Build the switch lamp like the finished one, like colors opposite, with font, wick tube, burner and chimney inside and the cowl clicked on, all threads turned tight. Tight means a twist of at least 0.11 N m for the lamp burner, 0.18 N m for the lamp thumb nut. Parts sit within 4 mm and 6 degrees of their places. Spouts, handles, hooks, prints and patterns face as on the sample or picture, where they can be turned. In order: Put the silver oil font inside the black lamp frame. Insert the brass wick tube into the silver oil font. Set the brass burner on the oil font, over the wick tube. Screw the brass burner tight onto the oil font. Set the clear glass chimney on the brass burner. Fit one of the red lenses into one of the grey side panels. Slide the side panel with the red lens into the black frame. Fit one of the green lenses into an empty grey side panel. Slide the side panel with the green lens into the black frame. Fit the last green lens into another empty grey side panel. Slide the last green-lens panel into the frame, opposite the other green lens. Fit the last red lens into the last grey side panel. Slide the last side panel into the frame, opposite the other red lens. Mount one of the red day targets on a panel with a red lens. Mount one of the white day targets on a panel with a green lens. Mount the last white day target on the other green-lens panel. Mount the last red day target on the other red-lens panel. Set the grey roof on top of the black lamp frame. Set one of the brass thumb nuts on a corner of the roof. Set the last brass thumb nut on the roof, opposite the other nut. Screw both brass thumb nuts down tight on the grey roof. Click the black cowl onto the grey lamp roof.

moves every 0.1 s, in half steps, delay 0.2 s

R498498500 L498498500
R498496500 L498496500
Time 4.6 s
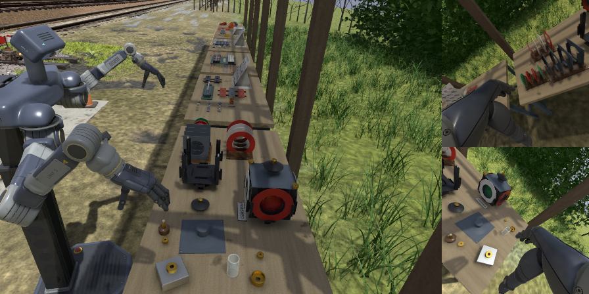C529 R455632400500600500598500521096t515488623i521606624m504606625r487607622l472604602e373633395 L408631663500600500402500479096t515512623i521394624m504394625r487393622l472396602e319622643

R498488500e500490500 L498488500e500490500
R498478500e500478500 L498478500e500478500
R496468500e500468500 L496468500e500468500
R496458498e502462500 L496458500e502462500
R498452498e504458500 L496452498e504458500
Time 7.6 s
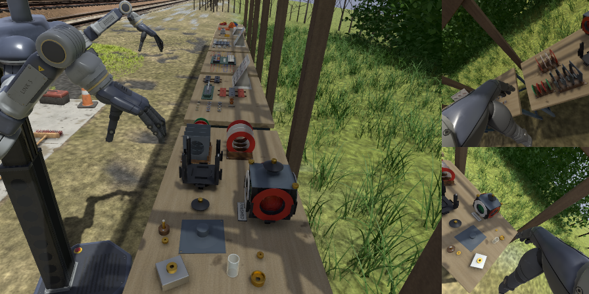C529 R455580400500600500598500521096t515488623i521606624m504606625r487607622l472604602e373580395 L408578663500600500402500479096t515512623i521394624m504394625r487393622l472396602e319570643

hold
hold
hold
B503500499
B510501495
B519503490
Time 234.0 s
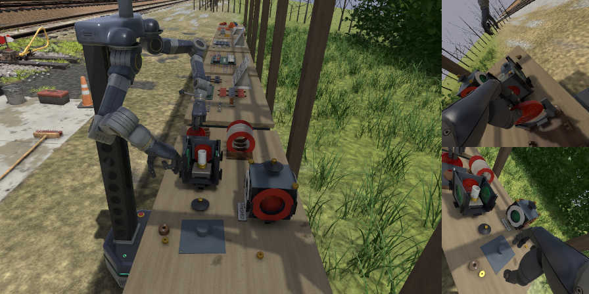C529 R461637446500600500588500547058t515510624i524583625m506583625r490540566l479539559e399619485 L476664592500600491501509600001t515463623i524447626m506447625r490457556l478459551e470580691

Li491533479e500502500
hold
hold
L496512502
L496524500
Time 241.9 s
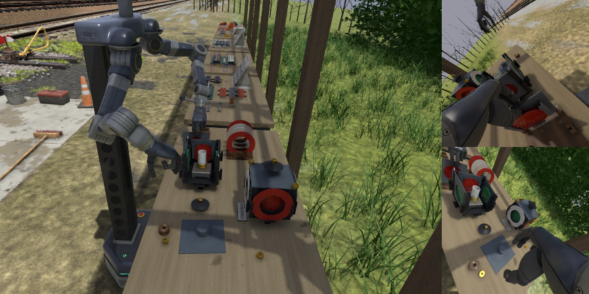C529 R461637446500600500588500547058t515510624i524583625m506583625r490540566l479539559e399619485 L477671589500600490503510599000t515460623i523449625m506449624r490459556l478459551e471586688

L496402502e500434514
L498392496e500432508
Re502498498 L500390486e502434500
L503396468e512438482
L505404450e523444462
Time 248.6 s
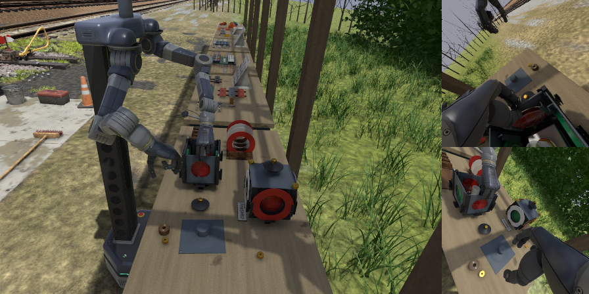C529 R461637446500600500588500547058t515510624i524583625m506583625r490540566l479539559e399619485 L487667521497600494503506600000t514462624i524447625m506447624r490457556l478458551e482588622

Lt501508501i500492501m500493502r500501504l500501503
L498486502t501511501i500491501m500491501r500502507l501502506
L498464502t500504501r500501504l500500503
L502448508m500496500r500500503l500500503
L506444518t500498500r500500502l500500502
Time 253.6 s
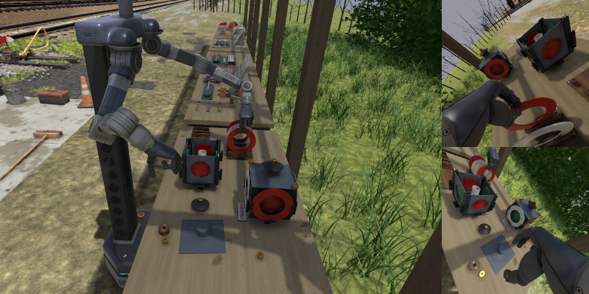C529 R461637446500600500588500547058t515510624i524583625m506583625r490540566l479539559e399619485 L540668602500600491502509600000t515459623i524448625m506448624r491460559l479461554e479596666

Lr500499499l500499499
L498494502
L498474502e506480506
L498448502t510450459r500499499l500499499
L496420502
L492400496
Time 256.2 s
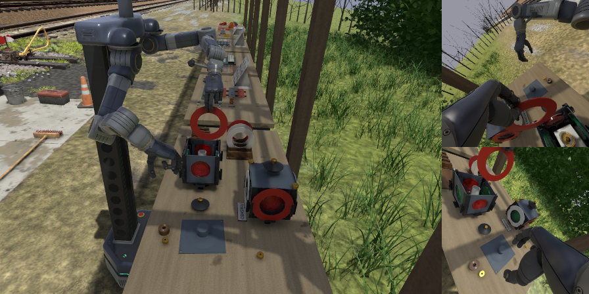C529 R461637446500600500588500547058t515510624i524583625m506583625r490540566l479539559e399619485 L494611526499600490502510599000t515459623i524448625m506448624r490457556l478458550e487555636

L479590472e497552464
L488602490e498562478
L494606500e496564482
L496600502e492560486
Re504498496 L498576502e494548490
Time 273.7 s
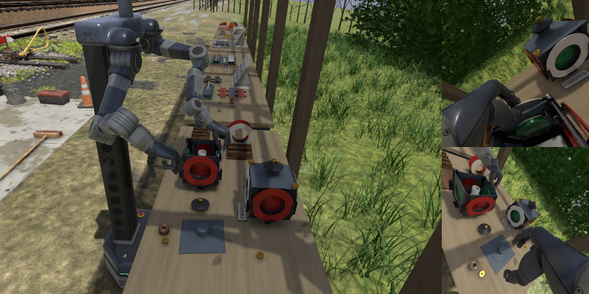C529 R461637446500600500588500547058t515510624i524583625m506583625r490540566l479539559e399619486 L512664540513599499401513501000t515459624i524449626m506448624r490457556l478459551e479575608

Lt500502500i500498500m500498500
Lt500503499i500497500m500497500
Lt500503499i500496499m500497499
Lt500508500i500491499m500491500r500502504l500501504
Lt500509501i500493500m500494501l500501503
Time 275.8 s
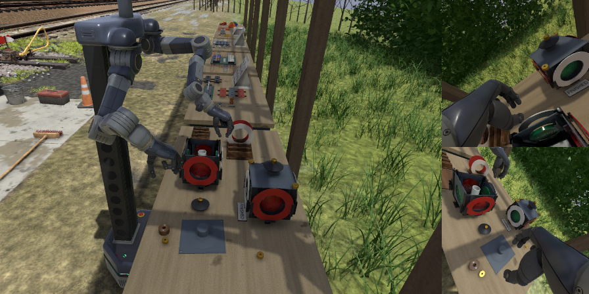C529 R461637446500600500588500547058t515510624i524583625m506583625r490540566l479539559e399619485 L512646540513599499401513501016t515469625i524438626m506438626r490460566l479460560e482564612

hold
hold
hold
L498500504
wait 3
B500497500
B500489500
B500478501
B501468501
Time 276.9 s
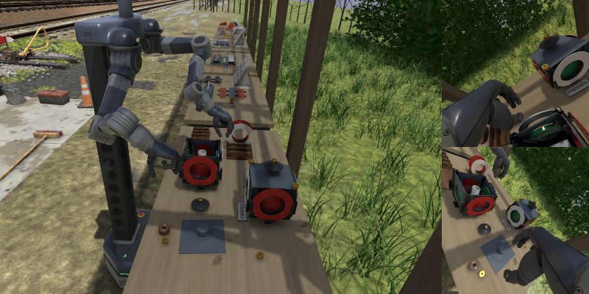C529 R461637446500600500588500547058t515510624i524583625m506583625r490540566l479539559e399619485 L512646540513599499401513501015t515468624i524438626m506438626r490460566l479460560e482564611

B501460501
L498502492502498500500 B501454501
L498500496 B500450501
L496498502 B501449501
B501451501
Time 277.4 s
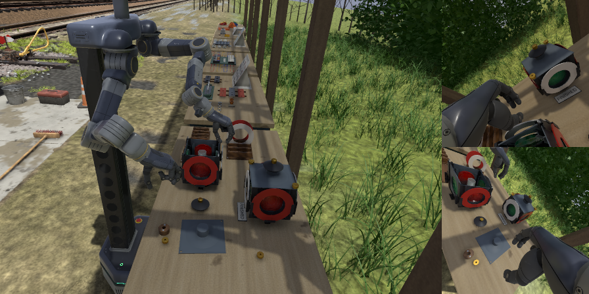C529 R461637428500600500588500547058t515510624i524583625m506583625r490540566l479539559e399619467 L512646522513599499401513500015t515468624i524438626m506438626r490460566l479460560e481564593

B501456501
B500462500
B500471500
B500481500
B500491501
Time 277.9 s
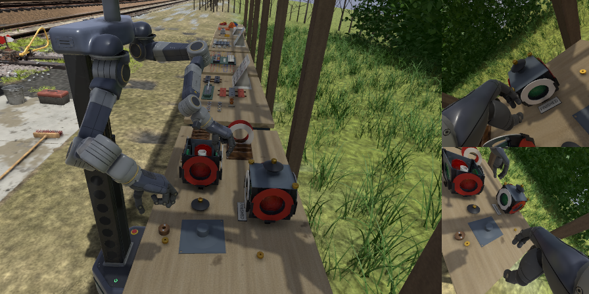C529 R461637403500600500588500548058t515510624i524583625m506583625r490540566l479539559e399619442 L512646496513599500401513499015t515468624i524438626m506438626r490460566l479460560e481564569

hold
hold
hold
hold
hold
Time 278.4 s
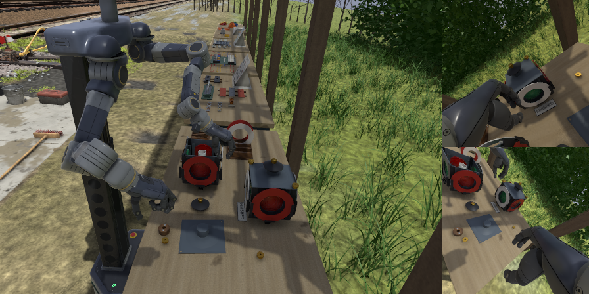C529 R461637399500600500588500548058t515510624i524583625m506583625r490540566l479539559e399619437 L512646493513599500401513499015t515468624i524438626m506438626r490460566l479460560e481564564

hold
hold
hold
hold
L503500530500492500500t500502500i500498500m500498500
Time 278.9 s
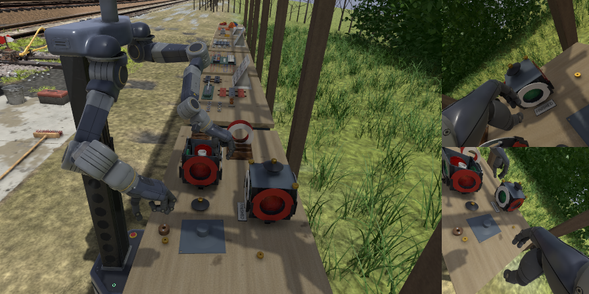C529 R461637398500600500588500548058t515510624i524583625m506583625r490540566l479539559e399619437 L512646491513599500401513499015t515468624i524438626m506438626r490460566l479460560e481564563

L509504554500482500500t500504500i500496500m500496500
L513506574500476500500e513494534
L516506588500472500500e515492544
L518506600500468500500e517498552
L518508604500466500500e515498556
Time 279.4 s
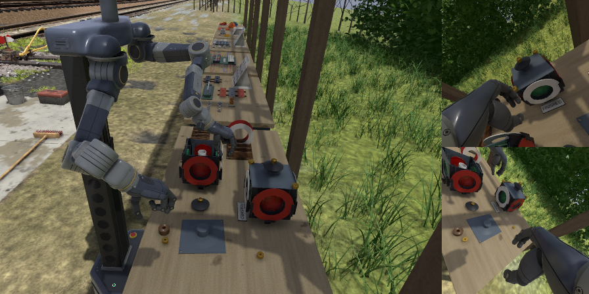C529 R461637398500600500588500548058t515510624i524583625m506583625r490540566l479539559e399619437 L514647502513599501402513488022t515471625i524435626m506435626r490460566l479460560e483564568

L520508606500466500500e511494552
L520508606500466500500e509496552
L520504604500466500500e509500558
L520508606500466500500e507504560
L520510606500466500500e503500556
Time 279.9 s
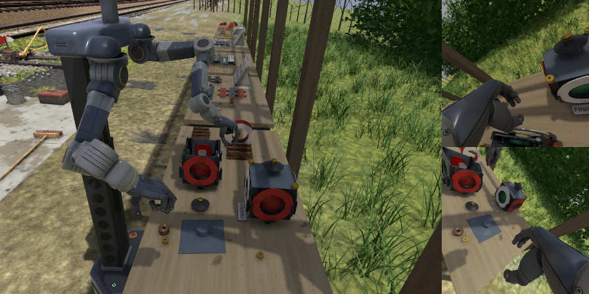C529 R461637398500600500588500548058t515510624i524583625m506583625r490540566l479539559e399620436 L520649530512599504410513458023t515472625i524434626m506434626r490460566l479460560e486562584

L520510606502466502500e501502552
L520506606502466500500e499504554
L520506606500466500500e495500558
L520508606500466500500e493502556
L522506606500466500500e491502554
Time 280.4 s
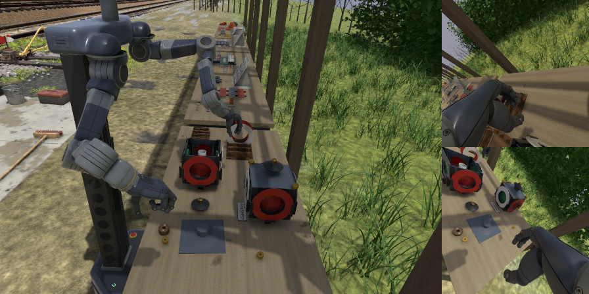C529 R462637398500600500588500548058t515510624i524583625m506583625r490540566l479539559e399618437 L526651558509599508428512432023t515472625i524434626m506434626r490460566l479460560e487562600

L520508606500466500500e491506548
L520508606500466500500e489508548
L520506606500466500500e489508542
L520508606500466500500e489512538
L520508606500466500500e489514534
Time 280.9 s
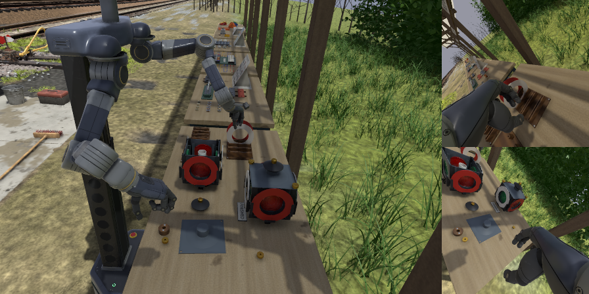C529 R461637398500600500588500548058t515510624i524583625m506583625r490540566l479539559e399619436 L532654587506599510453512412023t515472625i524434626m506434626r490460566l479460560e485563615

L520508604500466500500e489516530
Re500500498 L520508602500468500500e487528532
L518508598500470500500e487540530
L512520580502476500500
L509532558502482500500
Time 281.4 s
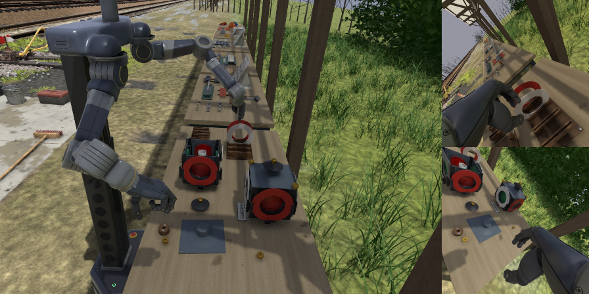C529 R461637398500600500588500548058t515510624i524583625m506583625r490540566l479539559e399619436 L538656615502599511483511402023t515472625i524434626m506434626r490460566l479460560e481567625

L505542532500490498500
L502540512500496498500
L498524502
hold
hold
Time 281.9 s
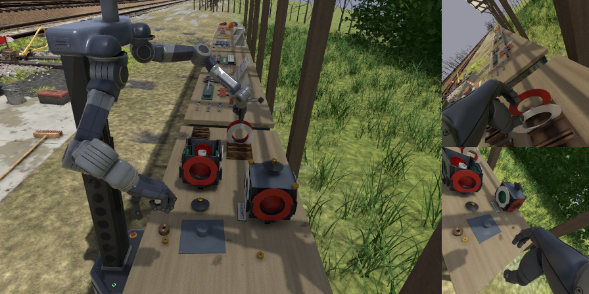C529 R461637398500600500588500548058t515510624i524583625m506583625r490540566l479539559e399619436 L540665629500599512498512401023t515472625i524434626m506434626r490460566l479460560e480577627

hold
L498500502
hold
L498506500t500494500i500506500m500506500
L498516496
L498524496500502502500t500494500i500506500m500506500
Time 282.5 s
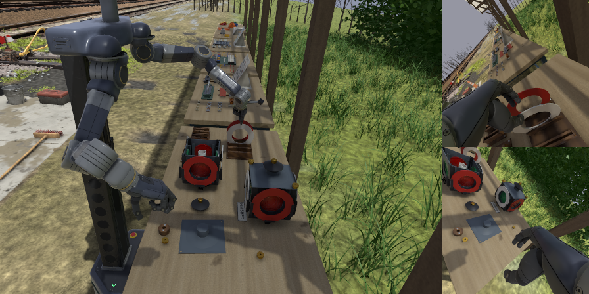C529 R461637398500600500588500548058t515510624i524583625m506583625r490540566l479539559e399619436 L540666629501599512498512401023t515472625i524434626m506434626r490460566l479460560e480578626

L498528496t500495500i500507500m500506500
L498524500t500495500i500506500m500506500
L498516502t500495500i500507500m500506500e504508486
L498508502t500495500i500506500m500506500
Lt500495499
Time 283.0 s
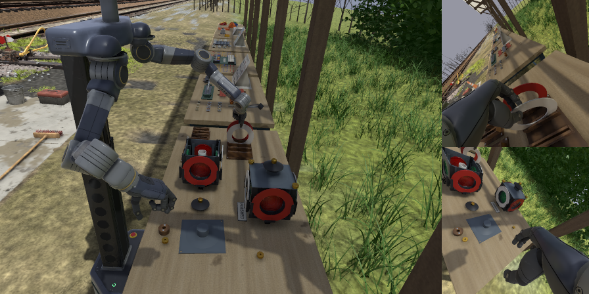C529 R461637398500600500588500548058t515510624i524583625m506583625r490540566l479539559e399619436 L541673628500599512497512401005t515464625i524444626m506444626r490460566l479460560e480583623

Lt503477490i497512494m499510493r500500498l500500499
Lt507457474i494522488m498520486r500500497l500500497
Lt511446456i491530481m497527478
Lt510449457r500500497l501500497
Lt510449458i491531481m497528479r500500497l501499498
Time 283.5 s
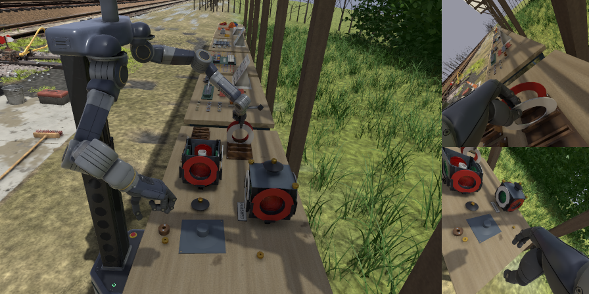C529 R461637398500600500588500548058t515510624i524583625m506583625r490540566l479539559e399619436 L540674628500599512497512401000t515460624i524448626m506448625r490460565l479460558e480583622

Ll501499498
L498492502r499500497l500500498
L498484502
L498476500r500500497l500500498
L498470500
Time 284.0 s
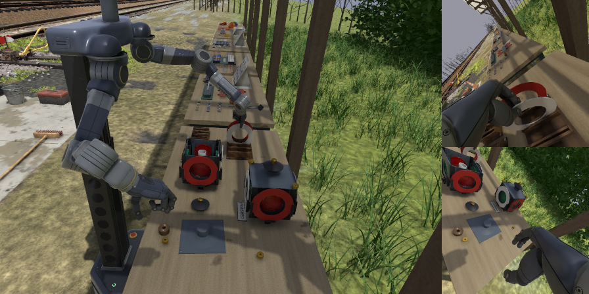C529 R461637398500600500588500548058t515510624i524583625m506583625r490540566l479539559e399619436 L541673628500599512497512401000t515458623i524448626m506448625r490460561l479460555e480583622

L498472502
L496484502r500499498l500499498
hold
hold
Lr499498499
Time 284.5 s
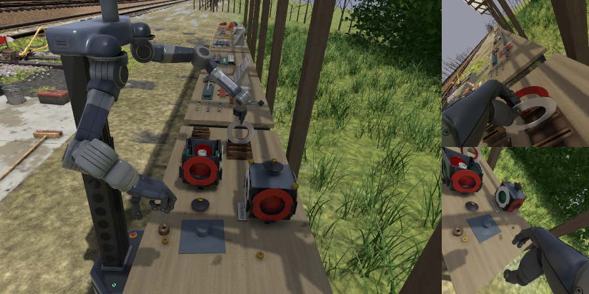C529 R461637398500600500588500548058t515510624i524583625m506583625r490540566l479539559e399619436 L541668628500599512497512401000t515458623i524448626m506448625r490459558l479459552e480579625

hold
hold
L498500498
hold
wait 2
L498474502
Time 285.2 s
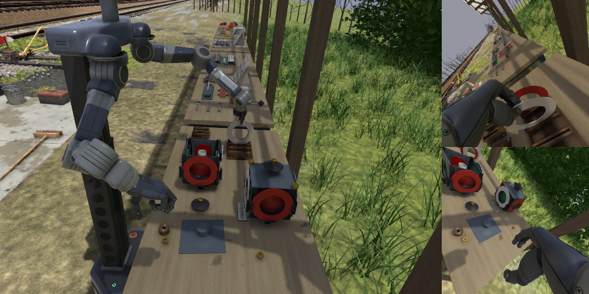C529 R461637398500600500588500548058t515510624i524583625m506583625r490540566l479539559e399619436 L541668627500599512497512401000t515458623i524448626m506448625r490457556l478459551e480579624

L496448500
L488430494498504500500e496446522
L476426484498510500500
L461434461500522500500
L443450443500530500500
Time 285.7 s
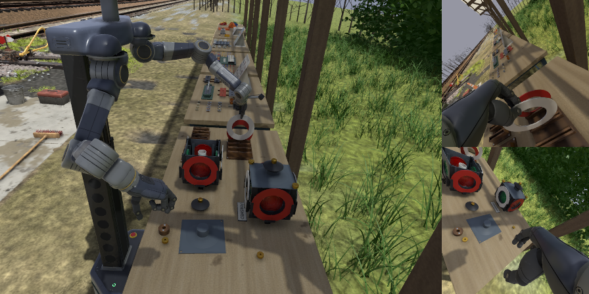C529 R462637398500600500588500548058t515510624i524583625m506583625r490540566l479539559e399619437 L539656626500599512495512401000t515458623i524448626m506448625r490457556l478459551e480572628

L435456433500536500500e486448518
L431458429498538500500e488448510
L429460429498538502500
L431458429500538502500
L431458429500538502500
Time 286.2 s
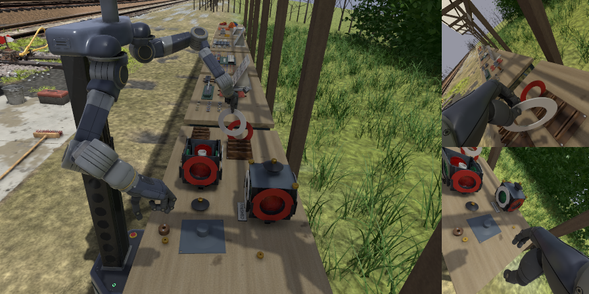C529 R461637398500600500588500548058t515510624i524583625m506583625r490540566l479539559e399619436 L524643609504599511465512407000t515458623i524448626m506448625r490457556l478459551e476557634

L431458429498538500500e498462486
L431460431498538500500
L431460429500538502500
L431458429500538502500t510450460i490532480
L431458431498538502500e507476468
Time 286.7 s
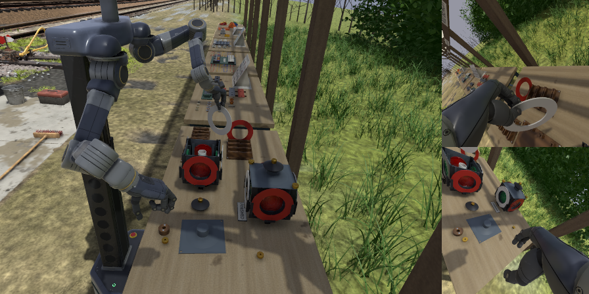C529 R461637398500600500588500548058t515510624i524583625m506583625r490540566l479539559e399619436 L506632589508599509434512426000t515458623i524448626m506448625r490457556l478459551e474547632

L433458431498538500500e509472460
L433460431498538500500e511476456
L431460431500538502500e511482450
L431458431500538502500e511486446
L431460431500538500500
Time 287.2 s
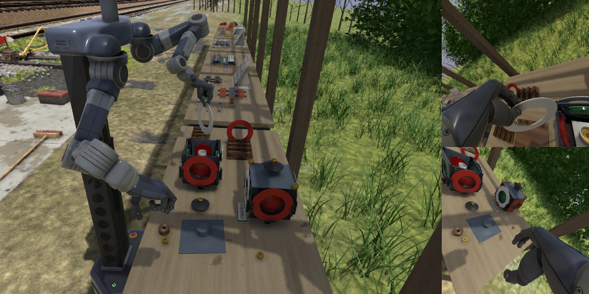C529 R461637398500600500588500548058t515510624i524583625m506583625r490540566l479539559e399619436 L488621569510599505412511454000t515458623i524448626m506448625r490457556l478459551e477541623

L433464431498536500500
L433478431498536502500
L435496435500536502500
L445530445500532502500
L457562457498524500500
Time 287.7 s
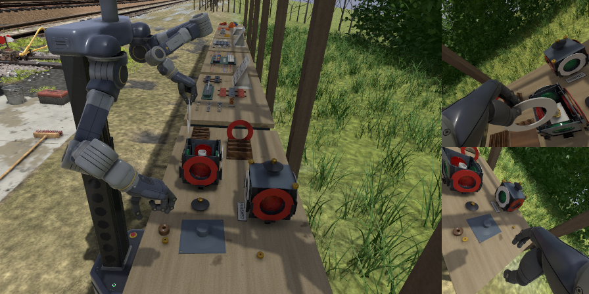C529 R461637398500600500588500548058t515510624i524583625m506583625r490540566l479539559e399619436 L470613549511599501401511487000t515458623i524448626m506448625r490457556l478459551e481538605

L472588475498514500500
L486602490498506500500e511564438
L494604500e507574454
L496598504500502500500e507582472
L496578504e502566482
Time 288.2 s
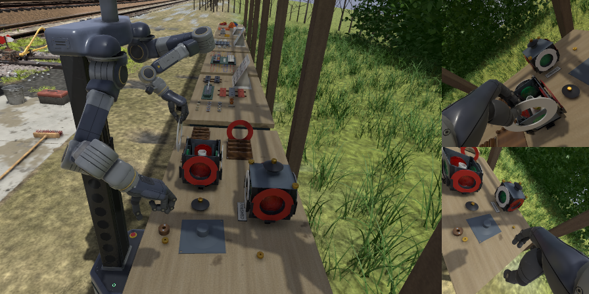C529 R462637398500600500588500548058t515510624i524583625m506583625r490540566l479539559e399619436 L462634540511599499401511503000t515458623i524448626m506448625r490457556l478459551e485551584

L498554502e498542486
L498526502
hold
hold
hold
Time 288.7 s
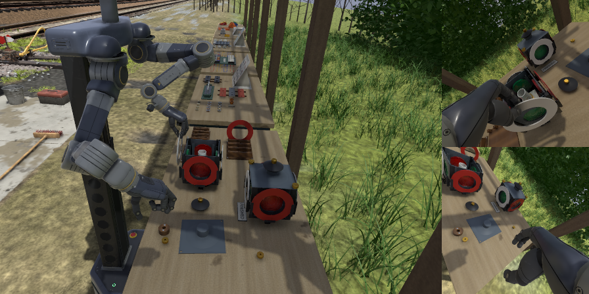C529 R461637398500600500588500548058t515510624i524583625m506583625r490540566l479539559e399619436 L462649541510599499401510504000t515458623i524448626m506448625r490457556l478459551e486566579

hold
hold
hold
L498498504
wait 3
L500500502
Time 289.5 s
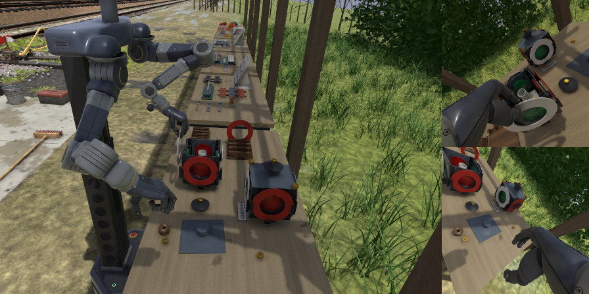C529 R461637398500600500588500548058t515510624i524583625m506583625r490540566l479539559e399619436 L462649541510599499401510504000t515458623i524448626m506448625r490457556l478459551e486565579

L502504504500498496500
R498498502 L502508504
L502508504500498496500
L504508504500498494500
L504508504
L502508504500500496500
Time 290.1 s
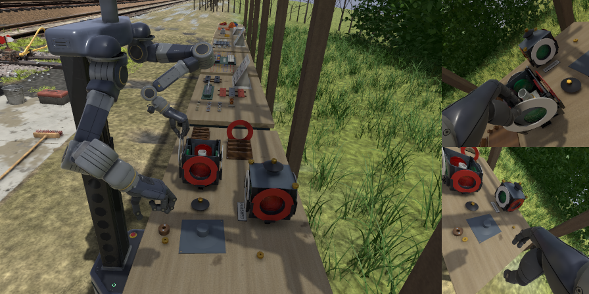C529 R461637398500600500588500548058t515510624i524583625m506583625r490540566l479539559e399619436 L463651541513599500401513502000t515458623i524448626m506448625r490457556l478459551e486567578

L500510504
L498510502
L498510502i490532479
L498510502
L498506502
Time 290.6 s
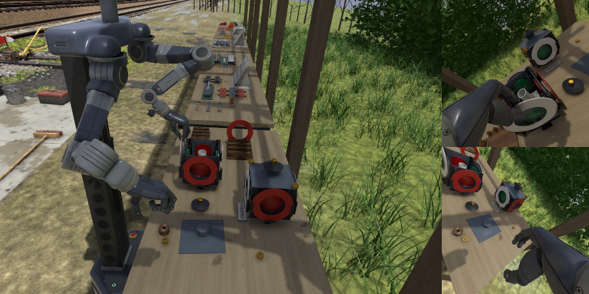C529 R461637398500600500588500548058t515510624i524583625m506583625r490540566l479539559e399619436 L464654541516599500401516502000t515458623i524448626m506448625r490457556l478459551e485570577

L496502502
hold
hold
L498500504
L498514504e502514506
L498526502e500538514
